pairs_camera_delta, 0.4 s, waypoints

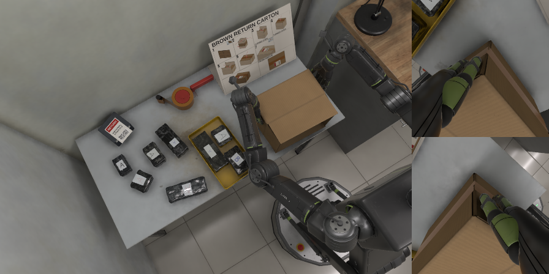R 426 -235 1362, -74 59 31, 48 16 86, 31, tips 55 104 74, 27 145 93, 4 154 101, -18 145 97, -40 122 86. L 268 -154 1355, 85 -26 45, 24 -57 -79, 30, tips 56 -104 74, 27 -144 97, 4 -154 102, -18 -145 97, -40 -124 85. Base. Camera 1482, -6 -28 -96

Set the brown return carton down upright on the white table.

R: position x=+17 y=-4 z=+17 rotation rx=-0.1 ry=-0.8 rz=+0.8 grip=-4 thumb thumb_x=+0 thumb_y=+0 thumb_z=+0 index index_x=+0 index_y=-2 index_z=+3 middle middle_x=+1 middle_y=-4 middle_z=+2 ring ring_x=+0 ring_y=+0 ring_z=+0 little little_x=+0 little_y=+1 little_z=-1 | L: position x=-14 y=+13 z=+15 rotation rx=+0.5 ry=+0.0 rz=+0.0 grip=-1 thumb thumb_x=+0 thumb_y=+0 thumb_z=+0 index index_x=+0 index_y=+1 index_z=+1 middle middle_x=+1 middle_y=+2 middle_z=+2 ring ring_x=+0 ring_y=+2 ring_z=+2 little little_x=+0 little_y=+1 little_z=+1 | base forward=+0 left=+0 turn_left=+0.0
